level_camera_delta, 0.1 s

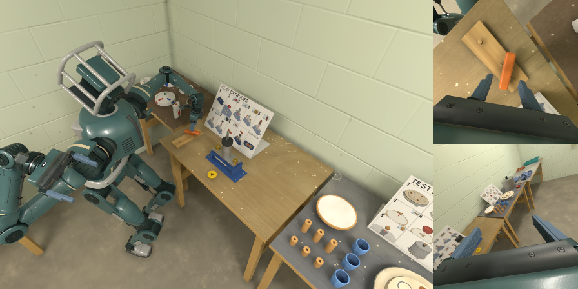R -388 571 424, 94 29 -20, -26 20 -94, 110. L -123 933 1125, -16 99 3, 20 1 98, 55. Base. Camera 1022, 2 70 72, 100 -2 0

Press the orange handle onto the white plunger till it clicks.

R500500500 L500505505501499500500 B500500500
